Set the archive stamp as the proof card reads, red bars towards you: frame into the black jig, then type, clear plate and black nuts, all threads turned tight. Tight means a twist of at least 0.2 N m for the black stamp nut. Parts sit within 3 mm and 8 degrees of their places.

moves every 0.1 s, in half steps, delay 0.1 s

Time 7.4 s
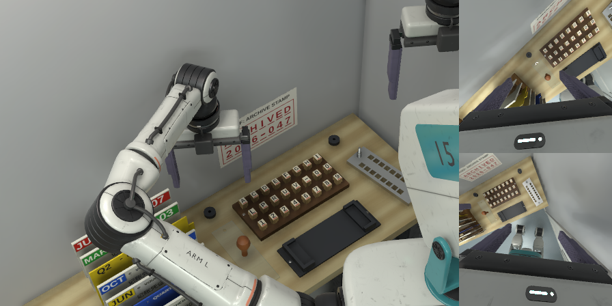C549 R564739483500600500600500502128e614697432 L463792482500600500600500502128e437720412

hold
B498500494
B494500479
B489500464
L504498499 B487500459
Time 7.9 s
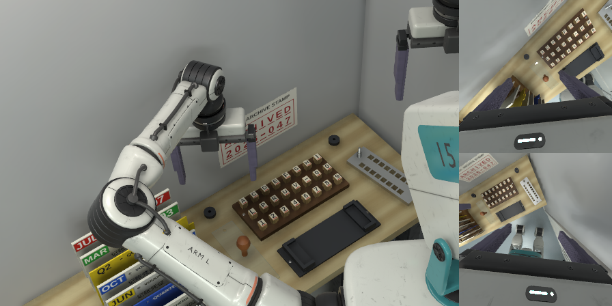C549 R569739481500600500600500498128e615697430 L468792484500600500600500498128e438720414

B488501466
R500500500 B494501482
L496502501
hold
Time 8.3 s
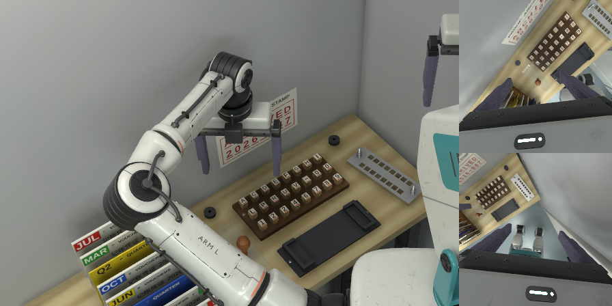C549 R578739475500600500599500489128e621697419 L478791487500600500599500489128e443720421

hold
hold
R498500500
hold
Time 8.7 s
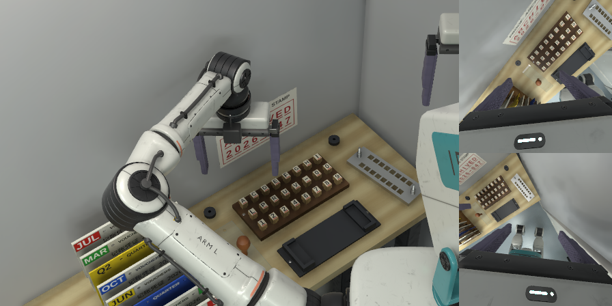C549 R578739476500600500599500490128e621697420 L477791487500600500599500490128e442720421

hold
hold
hold
L498498496502504500500
L493496491504510501500
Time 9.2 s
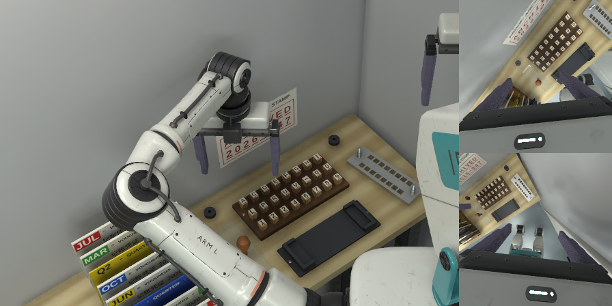C549 R577739476500600500599500490128e620697420 L477791487500600500599500489128e442720421

L488494485504516503500e489498477
L485494480507524505500e486496468
L485494474511532505500e478502456
L486494468511540505500e473508449
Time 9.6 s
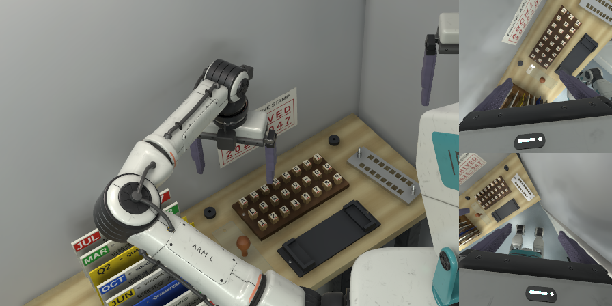C549 R577739476500600500599500490128e620697420 L474790484498600506597504474128e439720416

L491496465511544507500e473514449
L500500466513548506500e473518449
L508502467515552506500e473524449
L516504468515552508500e474530455
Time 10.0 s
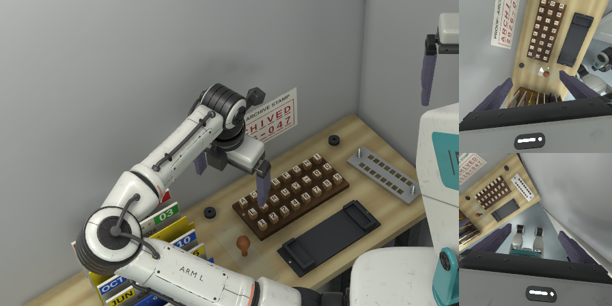C549 R577739476500600500599500490128e620697420 L473790476498599517581512443128e433724404

L522506469515552508500e479532462
L527506472513550508500e482532468
L529504478513544508500e485530478
L528504482513538506500e490526483
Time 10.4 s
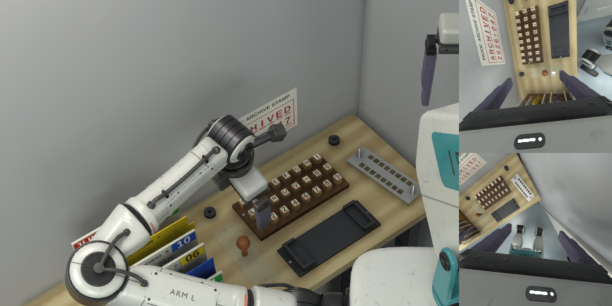C549 R577739476500600500599500490128e620697420 L478791470501596529552525418128e428731395

L523502487511530505500
L517502490507520505500
L509502495502510504500
L504500498500504500500
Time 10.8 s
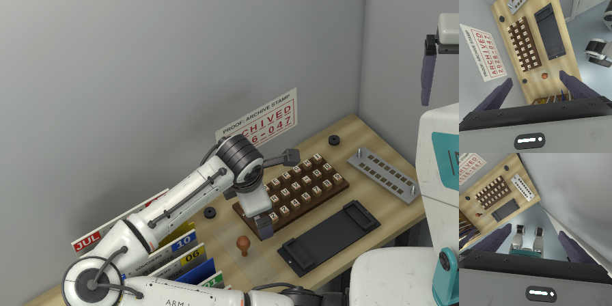C549 R577739476500600500599500490128e620697420 L483791467503593536534533412128e426736392

hold
hold
hold
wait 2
L498502500500498498500
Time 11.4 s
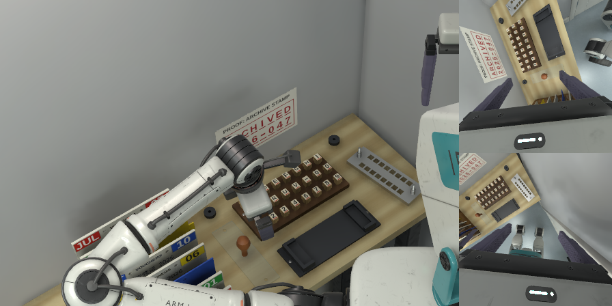C549 R577739476500600500599500490128e620697420 L483791467504593536533533411128e425737392

L498504500499494494500e499506496
L498504500497494492500
L500504500497492490500
L500506500496490488500
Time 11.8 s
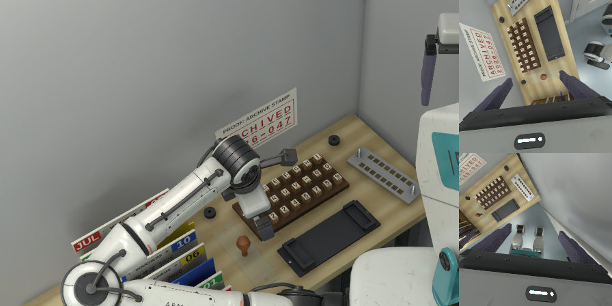C549 R577739476500600500599500490128e620697420 L483792467506594535537530412128e425739392

L502508500496490486500
L506510501496490484500e492534501
L510512503494490483500e493536505
L514512502491492481500e495538511
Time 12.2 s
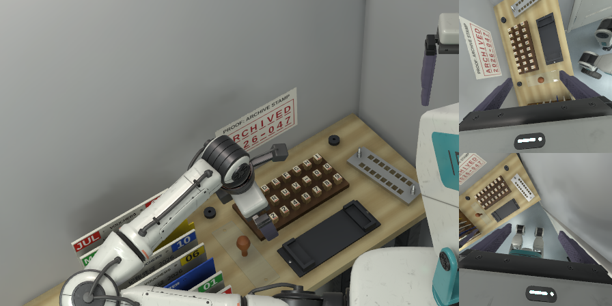C549 R577739476500600500599500490128e620697420 L484794467513594533546523414128e423745392

L520512501491492481500e496542517
L527512503491494481500e497542523
L533512504490496483500
L539512503488498483500
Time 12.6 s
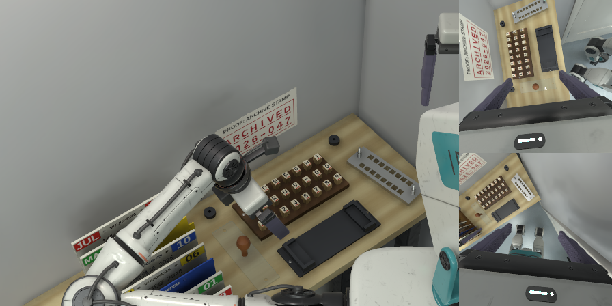C549 R577739476500600500599500490128e620697420 L488796467526593528554510416128e422754395

L543512505488500483500e505534542
Re502498500 L547510504488502487500e510526545
L549506502487502492500e511518551
L549502502487504494500e515510555
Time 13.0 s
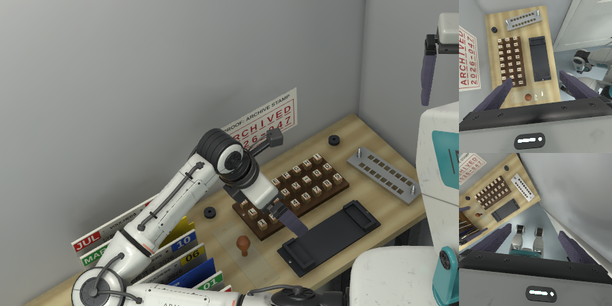C549 R577739476500600500599500490128e621697420 L497799468536591519554496416128e424762404

Re498504500 L549504502487506496500e517502554
L546502500488506500500e519494556
L540500499489506506500e521486556
Re502498500 L534498498491506509500e525476551
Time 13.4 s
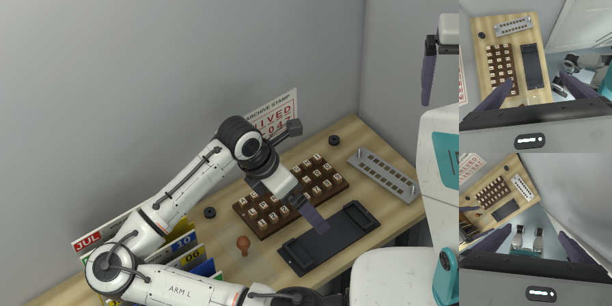C549 R577739476500600500599500490128e620697420 L507800468539591509551487415128e428762417

Re502502500 L528498500493506511500e524470545
L520498501494504513500e525466541
L514498502494502515500e525458535
L508496503494500517500e526456533
